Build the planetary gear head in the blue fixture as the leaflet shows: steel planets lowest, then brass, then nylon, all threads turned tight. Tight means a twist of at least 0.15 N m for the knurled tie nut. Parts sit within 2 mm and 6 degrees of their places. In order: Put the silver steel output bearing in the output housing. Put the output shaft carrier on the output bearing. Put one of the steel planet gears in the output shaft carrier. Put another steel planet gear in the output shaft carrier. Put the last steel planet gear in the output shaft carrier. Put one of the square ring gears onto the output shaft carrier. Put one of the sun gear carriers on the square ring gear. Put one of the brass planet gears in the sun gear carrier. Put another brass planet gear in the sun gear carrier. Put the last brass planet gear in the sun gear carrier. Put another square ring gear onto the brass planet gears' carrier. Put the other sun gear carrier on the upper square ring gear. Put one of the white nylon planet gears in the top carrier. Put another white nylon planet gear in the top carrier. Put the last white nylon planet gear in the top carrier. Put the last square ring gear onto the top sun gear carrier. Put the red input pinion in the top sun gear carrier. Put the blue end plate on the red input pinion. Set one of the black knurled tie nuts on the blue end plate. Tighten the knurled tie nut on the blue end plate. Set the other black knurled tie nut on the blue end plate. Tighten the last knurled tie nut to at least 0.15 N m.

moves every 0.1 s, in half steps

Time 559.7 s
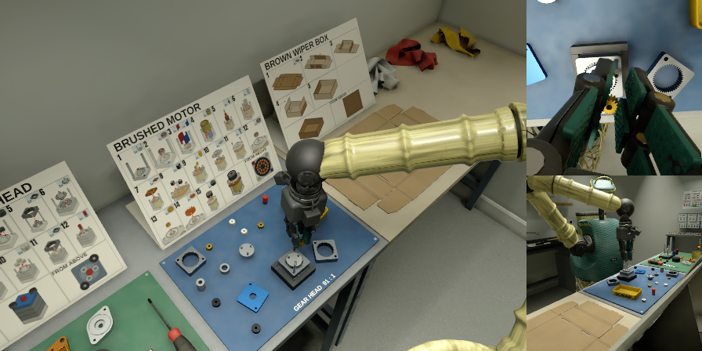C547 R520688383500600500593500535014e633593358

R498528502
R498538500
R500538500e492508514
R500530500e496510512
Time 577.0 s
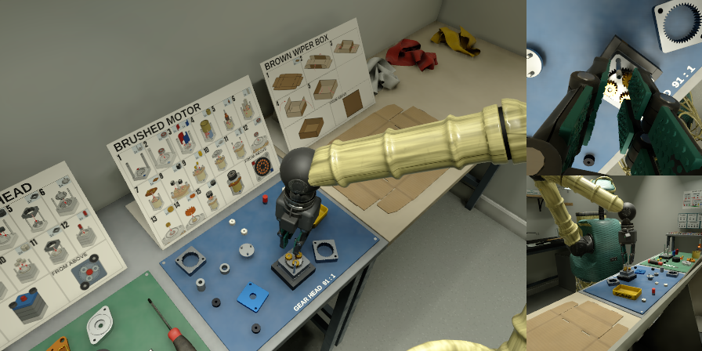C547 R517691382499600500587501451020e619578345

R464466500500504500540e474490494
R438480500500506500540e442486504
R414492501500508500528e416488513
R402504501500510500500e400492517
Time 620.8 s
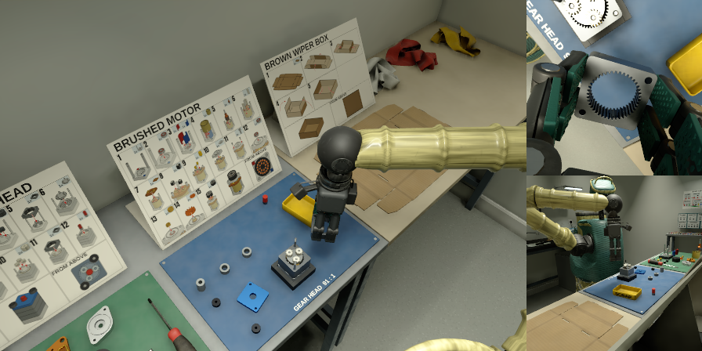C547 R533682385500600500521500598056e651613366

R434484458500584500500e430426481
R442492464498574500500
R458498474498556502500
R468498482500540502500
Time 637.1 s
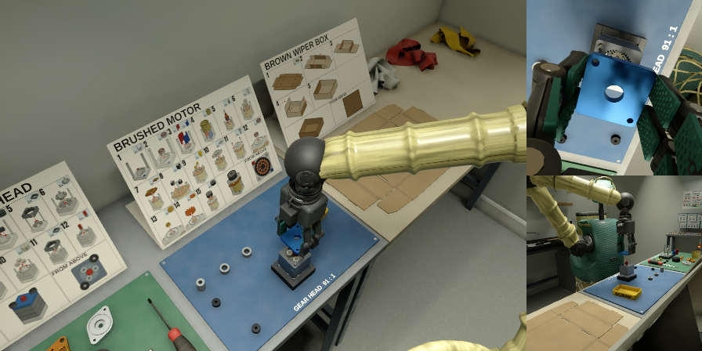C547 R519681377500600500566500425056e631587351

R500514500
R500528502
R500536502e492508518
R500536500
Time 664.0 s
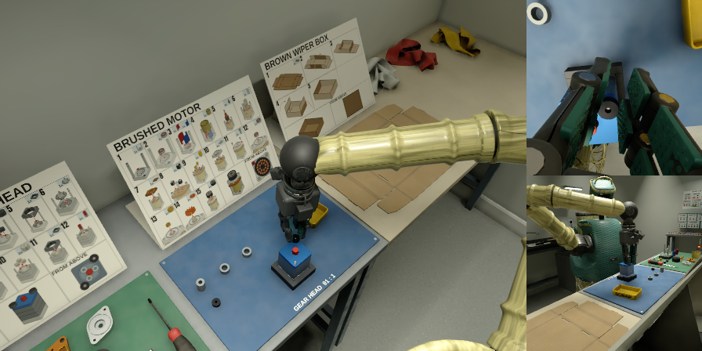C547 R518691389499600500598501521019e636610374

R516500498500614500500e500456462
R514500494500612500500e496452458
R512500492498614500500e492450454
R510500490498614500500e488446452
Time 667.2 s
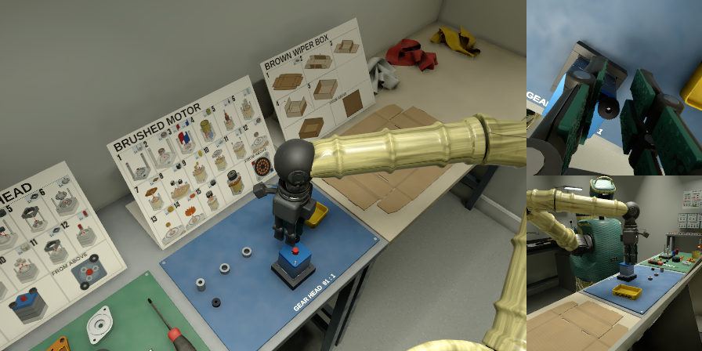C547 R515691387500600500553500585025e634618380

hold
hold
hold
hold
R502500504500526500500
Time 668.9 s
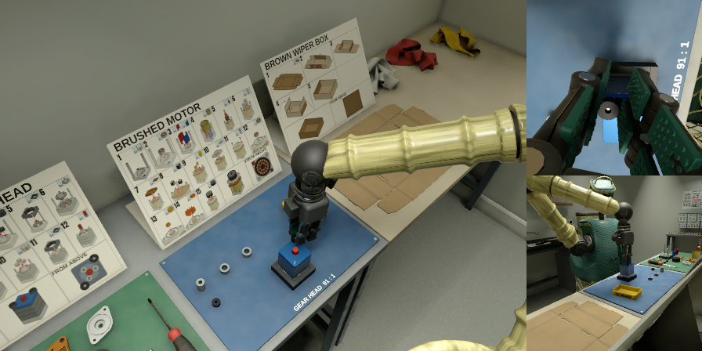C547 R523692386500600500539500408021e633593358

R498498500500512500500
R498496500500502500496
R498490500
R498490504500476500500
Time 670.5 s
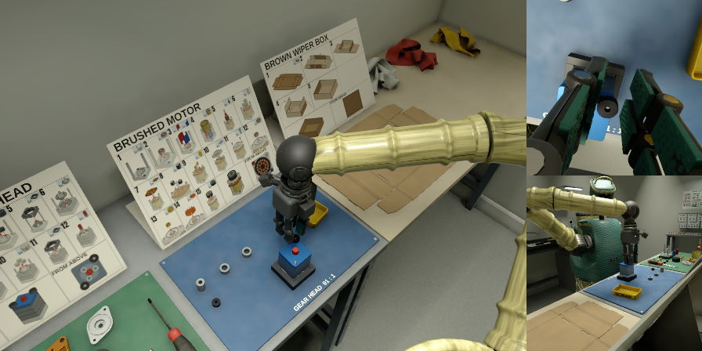C547 R516691388500600500575500566024e635615378

Re498506504
R500500500500498500500
R500500498
hold
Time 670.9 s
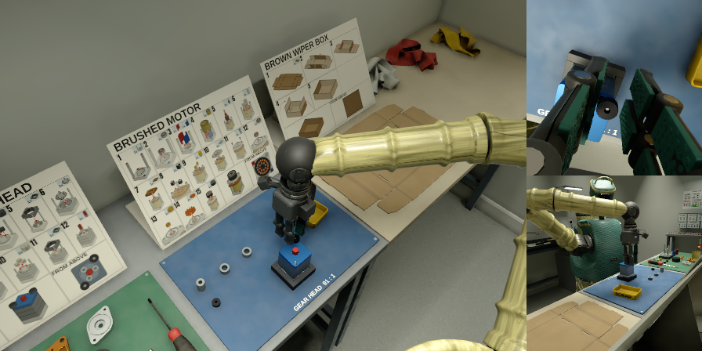C547 R516691388500600500572500569024e635616379

hold
R500500500500500500489
hold
hold
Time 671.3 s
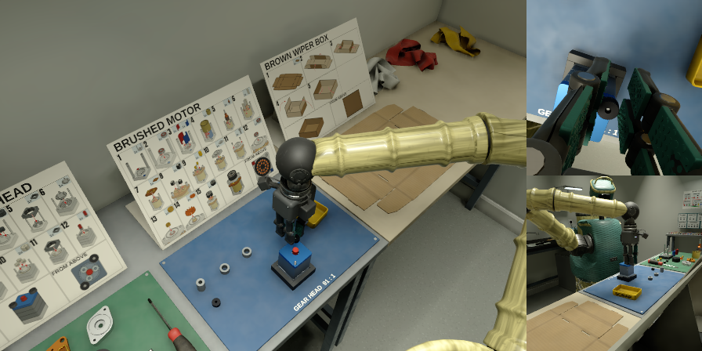C547 R516692388500600500572500569019e635616379

hold
R500500502500510500500
R504500504500548500500
R510500506500584500500e502472478
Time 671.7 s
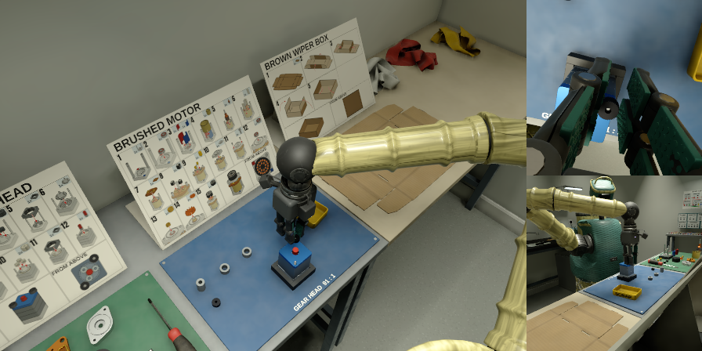C547 R516692388500600500581501558019e635614377

R514500506500604500500e504468472
R516500504500610500500e502462468
R516498500500612500500e500456462
R514498496500612500500e498454460
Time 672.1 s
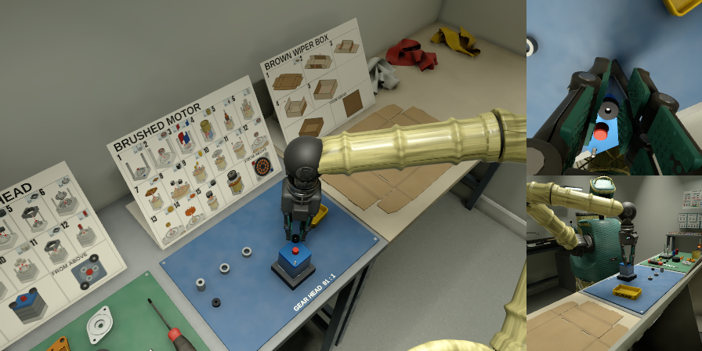C547 R520692389499600500598500482019e636607370

R512498492500612500500e494452458
R512498490500612500500e490448454
R508498486500614500500e484444450
R506498484500614500500e478440446
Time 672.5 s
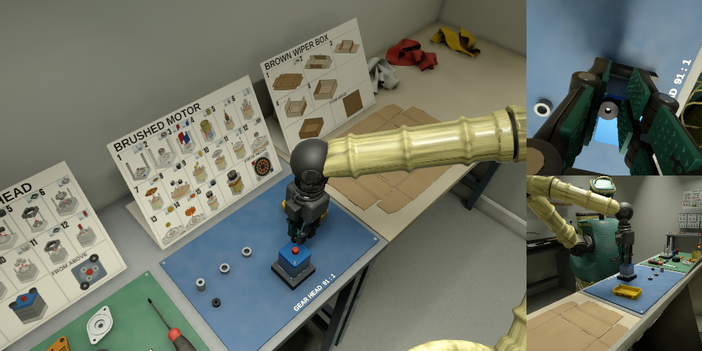C547 R523692387500600500553500415019e635596361

R502498488500590500500e478450454
R500498492500556500510
R498498496500528502503
R498498500500510502505
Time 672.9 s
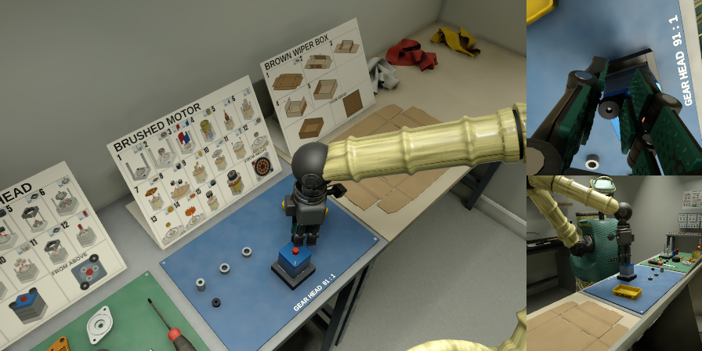C547 R524692385500600500508500400027e631588354

R500496500
R500492500500496500500
R498490504500464500500e512520518
R494494510500424498500e520542542
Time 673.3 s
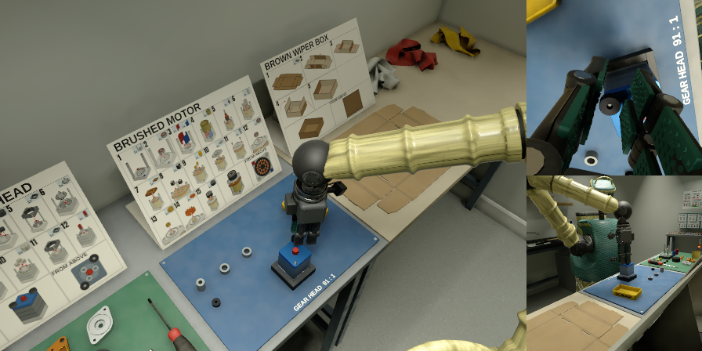C547 R523690385500600500518500402024e632590355

R492500516500400498500e520556554
R490502516500392500500e518558554
R488500510502388500500e512554550
R486500508502388500500e506550546
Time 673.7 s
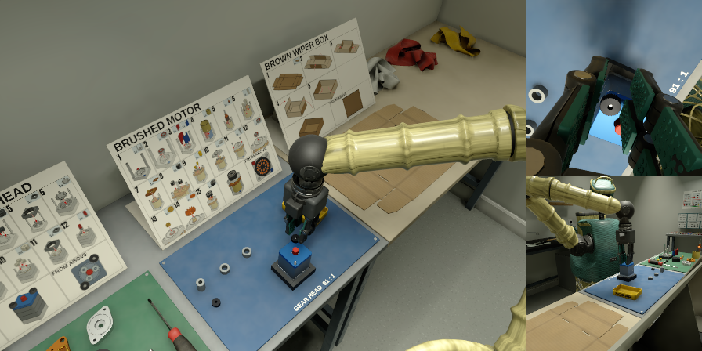C547 R522690388500600500582500443024e636601366

R482500506500388498500e500548544
R480500502500386498500e496544540
R482500498500388500500e496540536
R484502494500390500500e496538534
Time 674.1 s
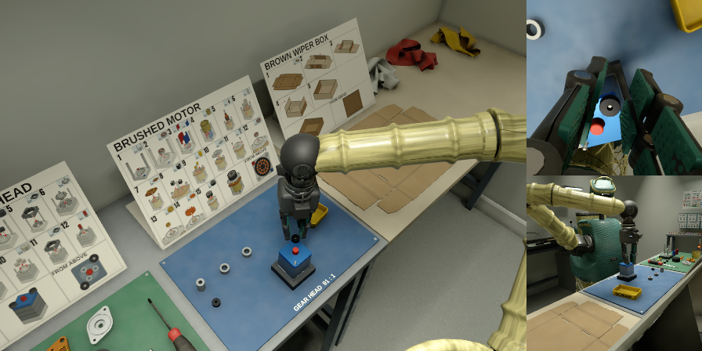C547 R518690389500600500597500523024e636611374

R486504492502402500500e496534528
R490508494500432500500e496526520
R494508496500462500500e498516512
R498504498500484500500
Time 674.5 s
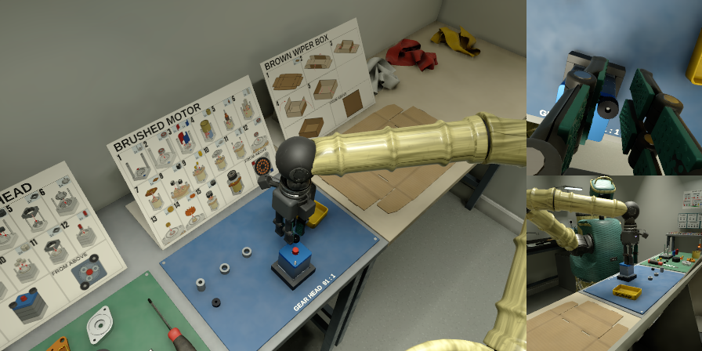C547 R516691388500600500572500569024e635617379

hold
hold
hold
hold
R500500500500500500489
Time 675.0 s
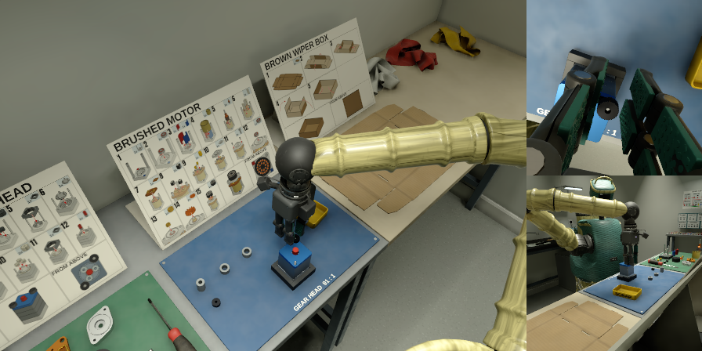C547 R516692388500600500571500571024e635617379

hold
hold
hold
R502500502500520500500
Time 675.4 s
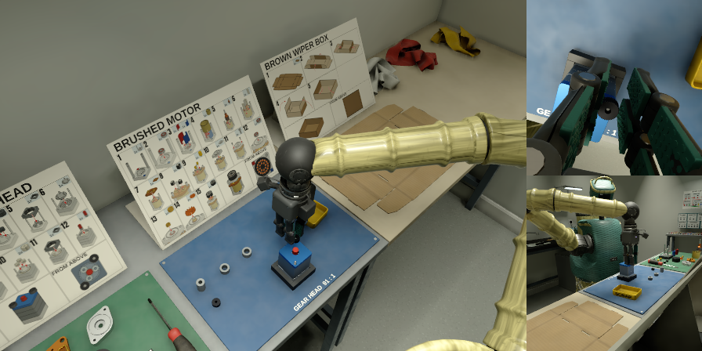C547 R516692388500600500572500569019e635617379

R506500504500560500500e502480484
R512500506500594500500
R516500504500608500500e506464470
R516500502500612500500e504464468
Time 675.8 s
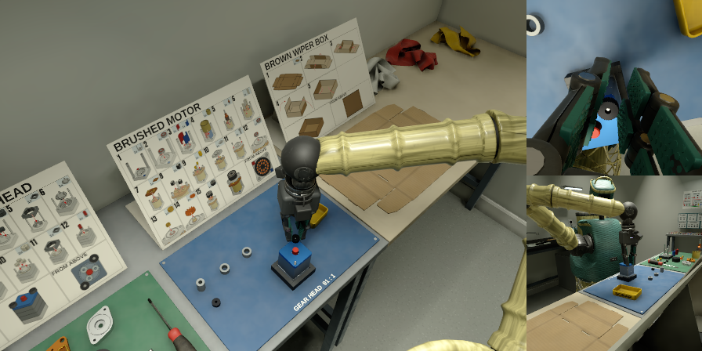C547 R519692389500600500600500508019e636611374

R516500498498612500500e502460464
R516500494500612500500e498454460
R514500490500614500500e494450456
R512500488500614500500e490446452
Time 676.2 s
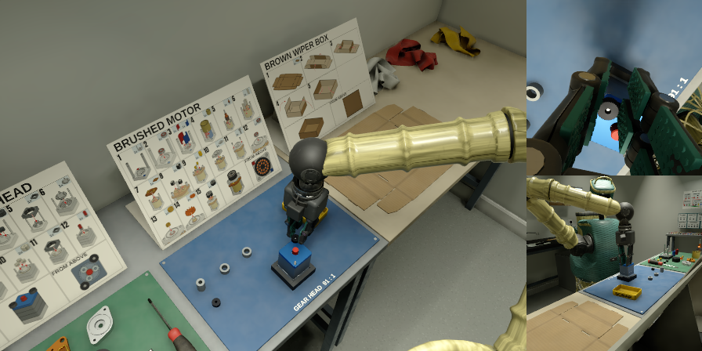C547 R522692388500600500573501432019e636602366

R508500486498614500500e484444450
R504500484498610500500e478442448
R502498488500582500500e478454458
R500498492500550500510e486470474
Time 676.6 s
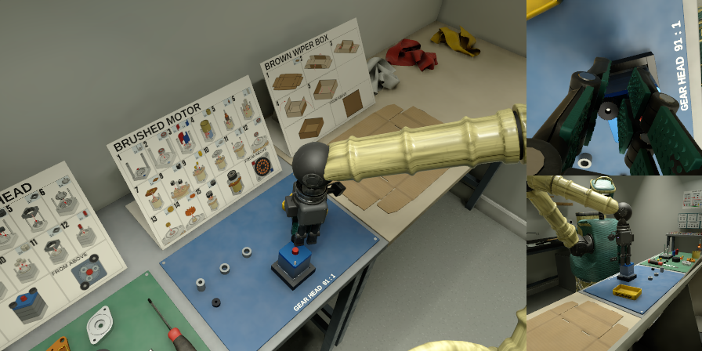C547 R524692385500600500513500401019e633591356

R498498498500524500503e492486488
R498498500500508500503
R498494500
R500490500500494500500
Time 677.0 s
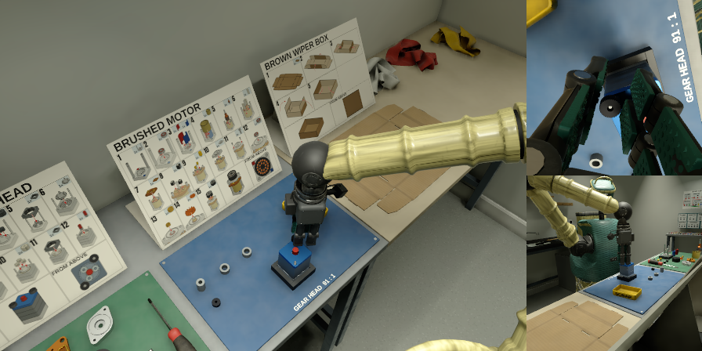C547 R524691385500600500507500400024e631589354

R498492504500464500500
R496496510500430500500e520540538
R494500514500408500500e522554550
R492502514500402500500e518554550
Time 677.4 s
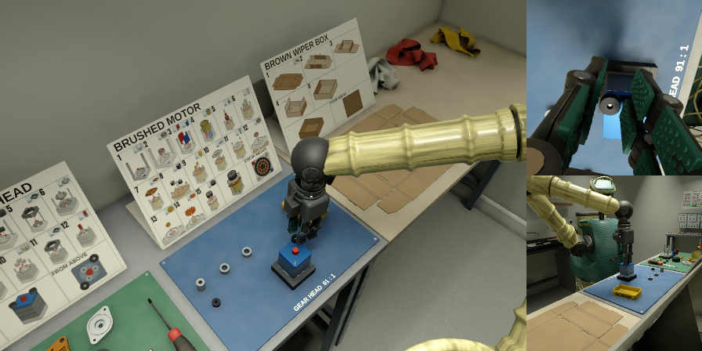C547 R523690387500600500556500417024e635596360

R488500510502400500500e510550546
R486500508502400498500e504546542
R486502506500402498500e500542538
R484500504500402500500e498540536
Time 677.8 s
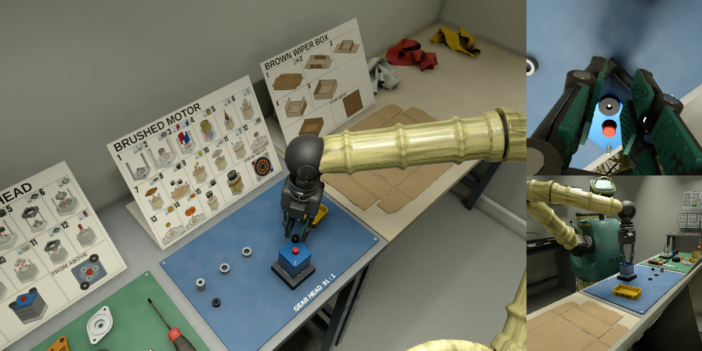C547 R520690389500600500597500477024e636606369

R484498502500400500500e498538534
R484500498500398500500e496536532
R484502494500398500500e494536530
R486502492502406500500e494532528
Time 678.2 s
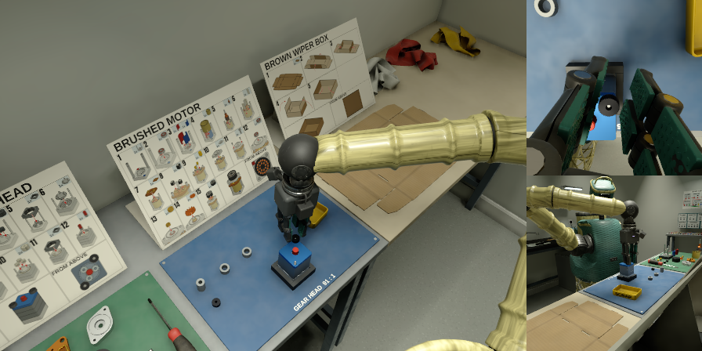C547 R517690389500600500587500549024e636614376

R490506492502428500500e496526522
R494510496500456500500
R498508498500480500500
hold
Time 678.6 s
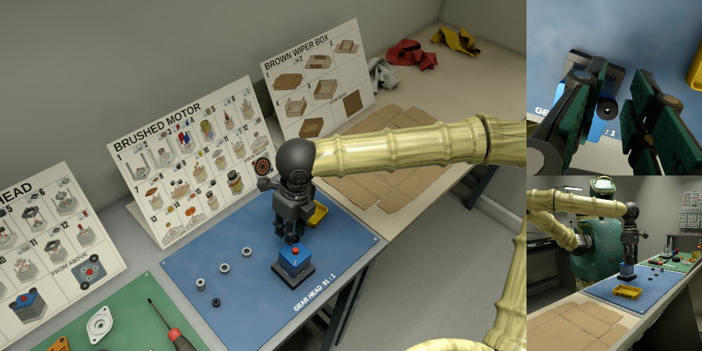C547 R516692388500600500570500572024e635617380

hold
hold
R500500500500502500489
hold
hold
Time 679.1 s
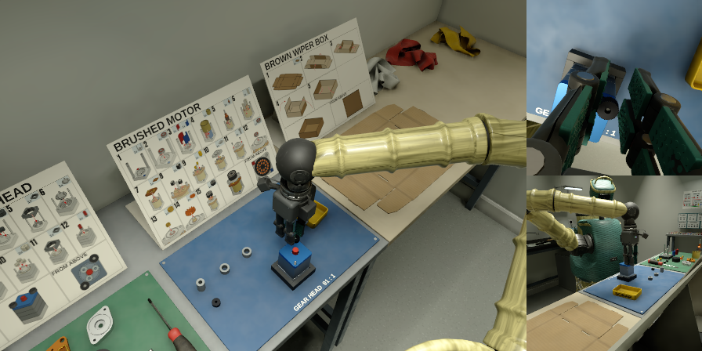C547 R516692388500600500570500571019e635617379

hold
R500498500500506500500
R502498502500536500500
R506500506498570500500e500480484
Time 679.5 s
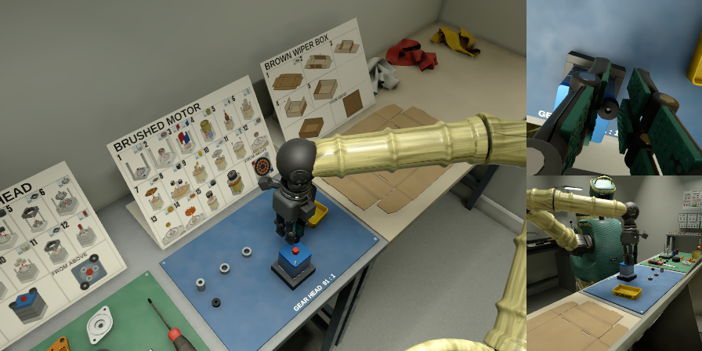C547 R516692388500600500578500563019e635616378

R510500506498588500500
R512498504500598500500e504468474
R514498500500600500500e504466472
R514498498500602500500e502462468
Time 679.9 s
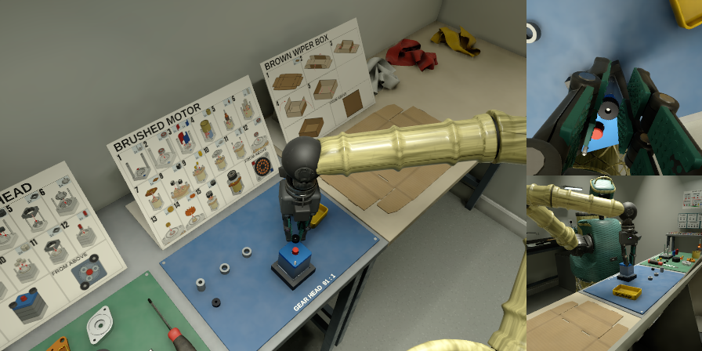C547 R519692389500600500600500499019e636610373

R512498496500602500500e500460464
R512498492500600500500e496458462
R510498490498600500500e494454460
R508498488498602500500e490452458
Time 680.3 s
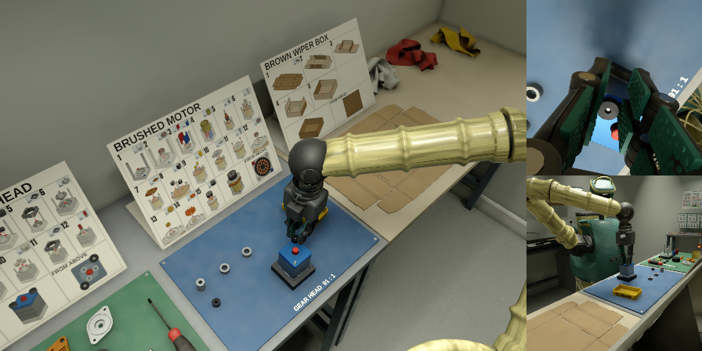C547 R522692388500600500573500432019e636601365

R506498486500602500500e484450454
R502498486500596500500e480448452
R500498490500572502500e482460464
R498498494500544502510e488474476
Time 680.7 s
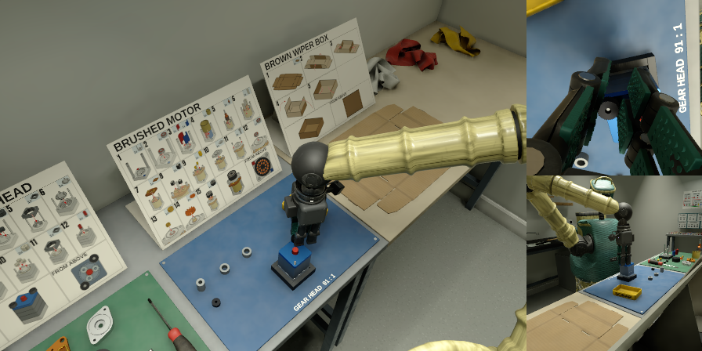C547 R524692385500600500516500401019e633591356

R498498498500522500503
hold
R500494498
R500490500500492502500
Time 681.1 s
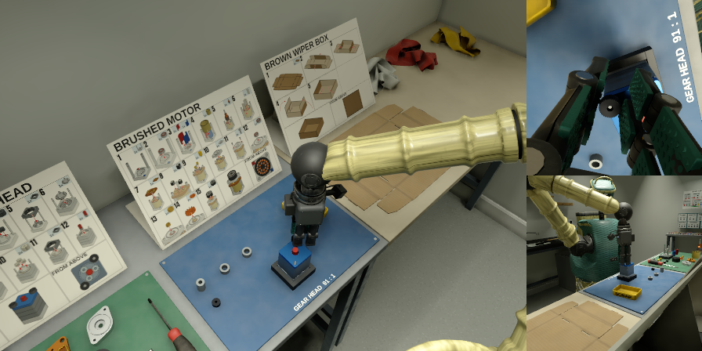C547 R523691385500600500506500400022e631589354

R498490506500462500500e518524520
R496496510500430500500e520542538
R494500514500410500500e520550546
R492500512502402500500e516550546
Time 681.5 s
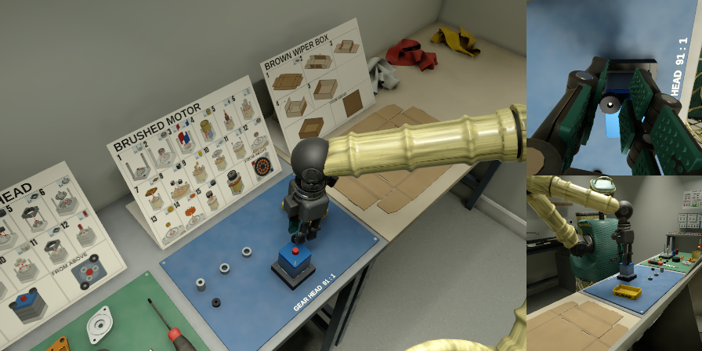C547 R523690387500600500549500413022e635597361

R490500510502402498500e510548544
R486502510500400498500e504546544
R484502508500400498500e502544540
R484500504500400500500e500540536
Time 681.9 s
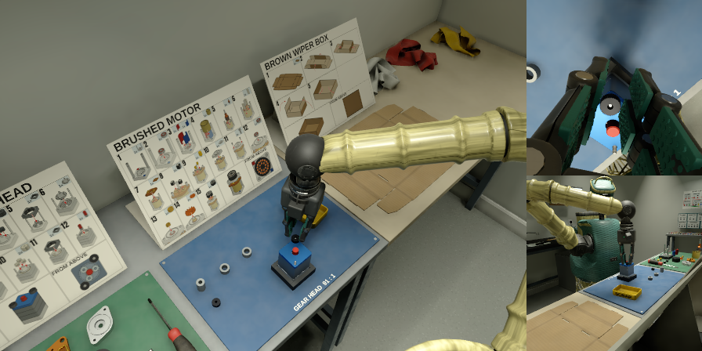C547 R520690389500600500595500468022e636606370

R484498500500400500500e498538534
R484500498500400500500e496534532
R486502494502400498500e494534528
R486502492502404500500e494532526
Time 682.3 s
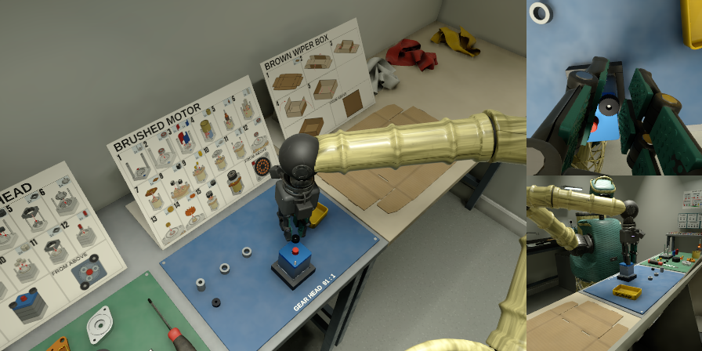C547 R517690389500600500591500541022e636614377

R490506492500430500500e496526520
R494510496500456500500
R498508496500480500500
R500502498500494500500
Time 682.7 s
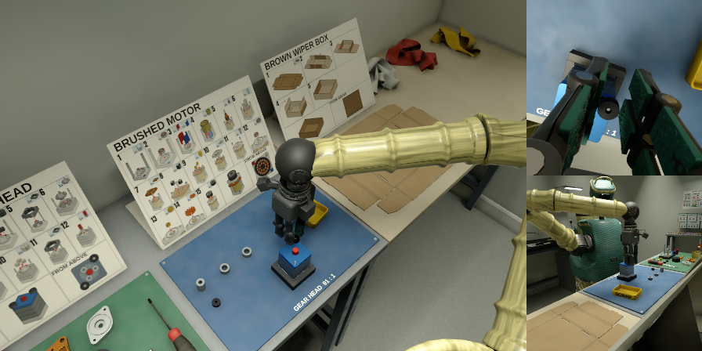C547 R516692388500600500570500571022e635618380

hold
hold
R498500500500500500491
hold
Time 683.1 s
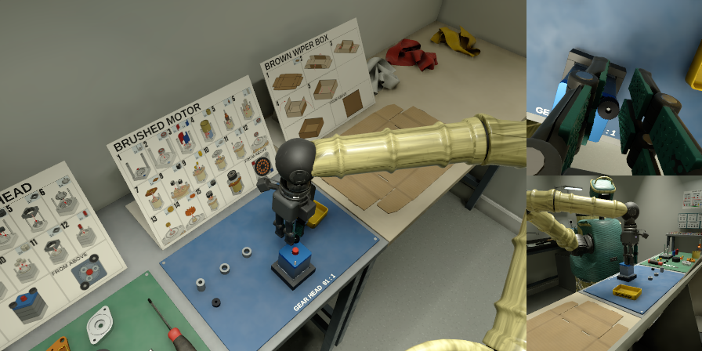C547 R516692388500600500570500572019e635618380

hold
hold
R500498500500508500500
R504498502500538500500
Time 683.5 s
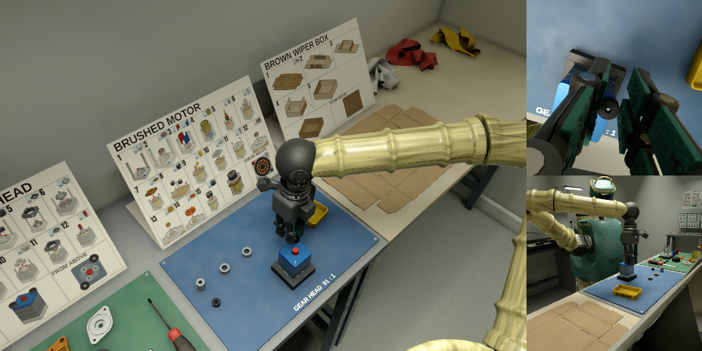C547 R516692388500600500571500570019e635618380

R508498506500572500500e504478484
R512498506498592500500e506474478
R514498504498602500500e506468472
R514498502500602500500e504464468
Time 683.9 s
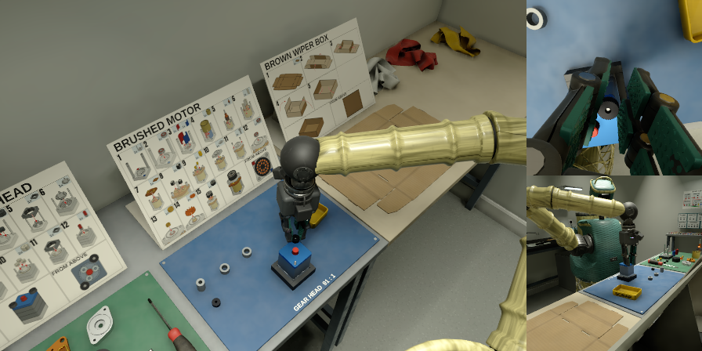C547 R518692389500600500599500515019e636612375

R514498498500602500500e502460468
R512498496500604500500e500458464
R512498492500604500500e496456462
R510498490500604500500e494454458
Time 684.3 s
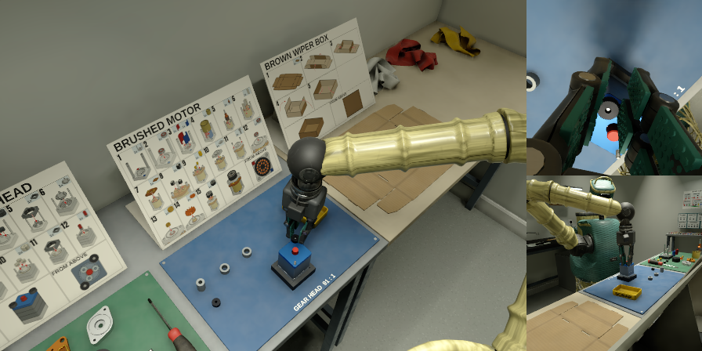C547 R522692388500600500582500443019e637604367

R508498488500604500500e488450456
R504498486500604500500e484448454
R502498486500598502500e480448454
R500498490500574502500e482458462
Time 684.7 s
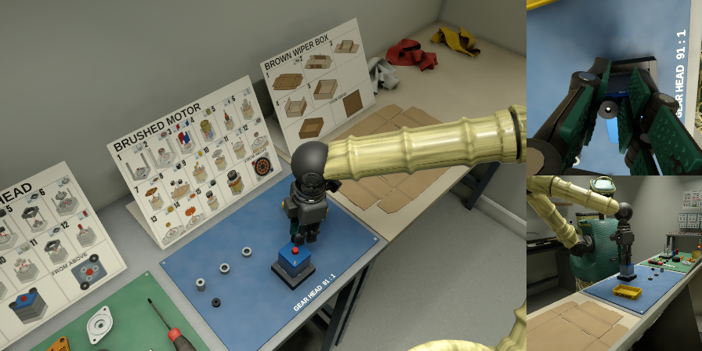C547 R523692385500600500521500402019e634593358

R498496494500546500510e486474476
R498496498500522500503
R498496502500506502505
R500494500
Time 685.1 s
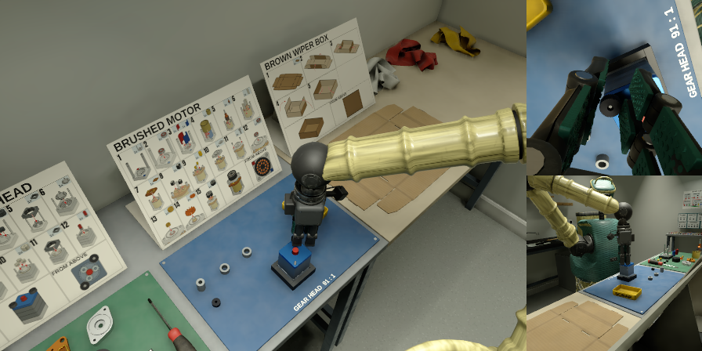C547 R523691385500600500500500400022e632590355

R500490500500494500500
R498492504502462498500
R494496510502424498500e516538538
R494502514500404500500e522556552
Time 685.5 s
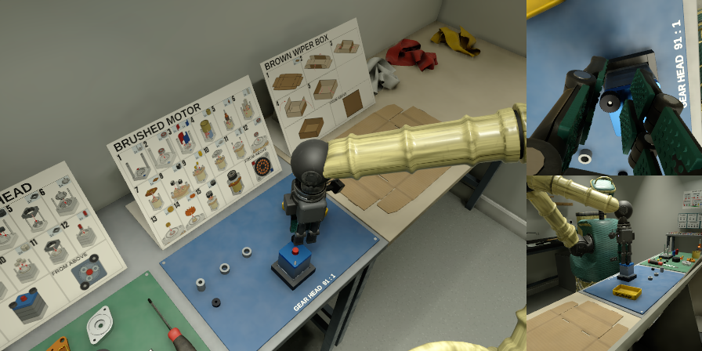C547 R523690386500600501527501404024e634593358

R494502516498396500500e518558552
R490500512500394500500e512552546
R484500506502392498500e506548544
R484500504502394498500e502544540
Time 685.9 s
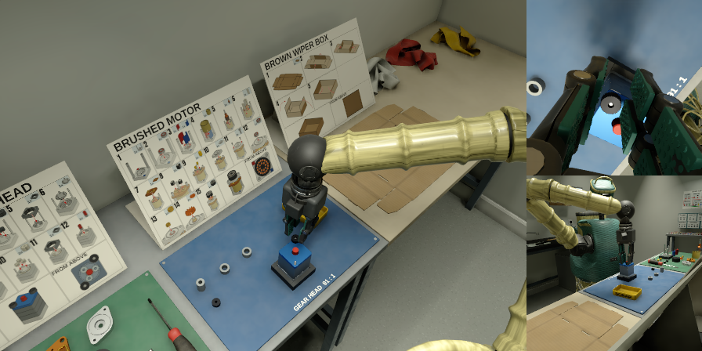C547 R521690388500600500587500451024e637605368

R486500504500394500500e500542536
R486500500500394500500e498540534
R486500496500394500500e496538532
R484502494500394498500e494536532
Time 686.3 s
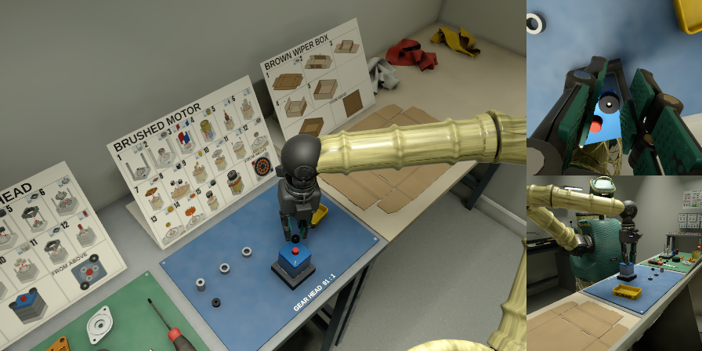C547 R518690389500600500596500527024e636613376

R486504492500398498500e494534528
R492508494500426500500e498526520
R496508494500454500500e500518512
R498506496500478500500
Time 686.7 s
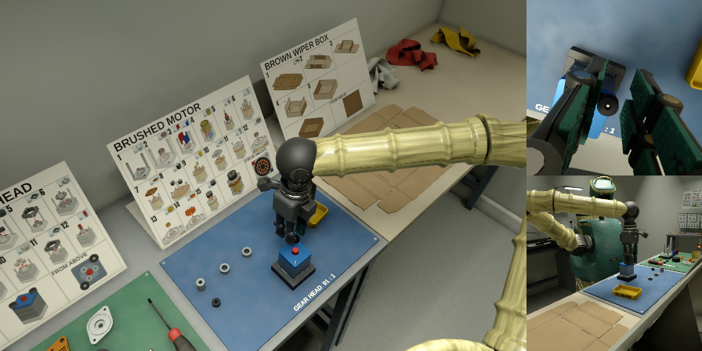C547 R516691387500600500567500575024e635619380

hold
hold
hold
R500498500500500500485
hold
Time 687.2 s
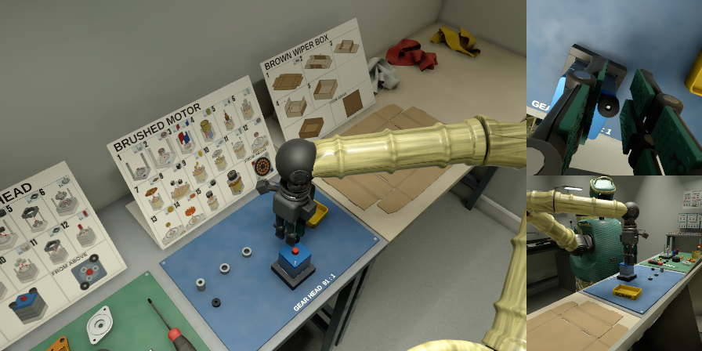C547 R516692387500600500564500577024e635619380

hold
hold
R502500502500524500500
R506500506500564500500e504480486
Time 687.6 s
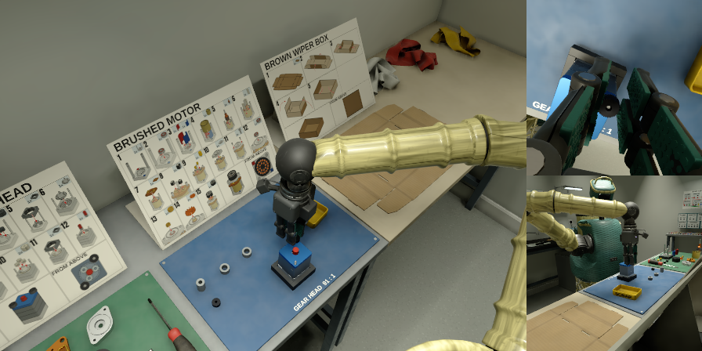C547 R516692387500600500569500573019e635619380

R510500506500594500500
R512500506500606500500e504464472
R512500502500608500500e504466472
R514500500500612500500e504462468
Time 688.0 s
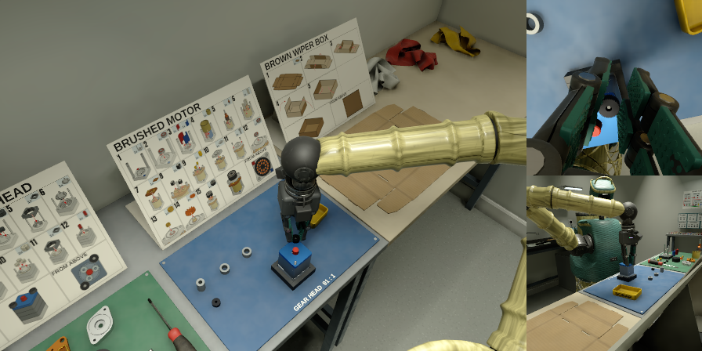C547 R519692389500600500600500507019e637612375

R512500496500612500500e500456464
R512498494500610500500e498454460
R510498492500602500500e496456462
R504498494500574500500e496466472
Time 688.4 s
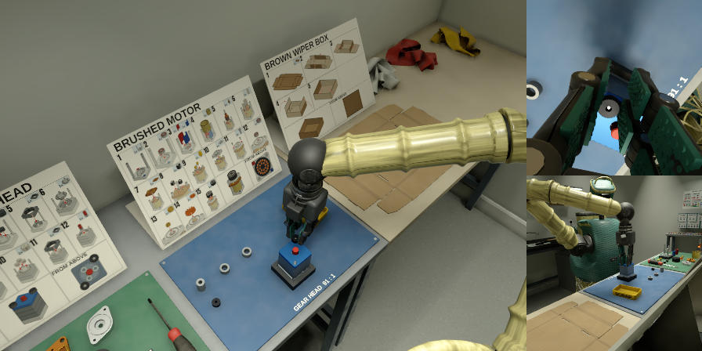C547 R522692388500600500575500434019e637603367

R500498496500544500500
R498498500500520500500
hold
hold
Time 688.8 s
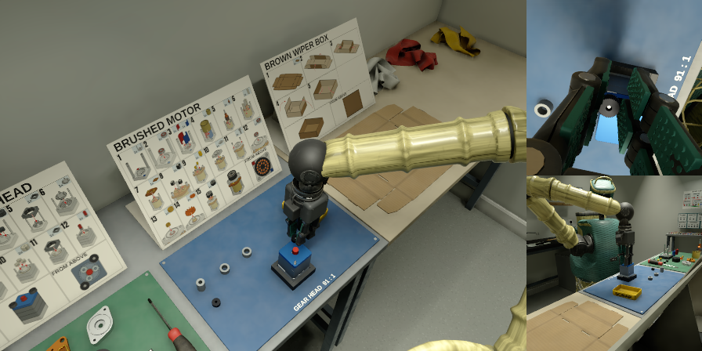C547 R522692387501600500560499420019e635600364

R500498498502510502500
R500498498502520502500
R500498498500518500500
R498498500500510500500
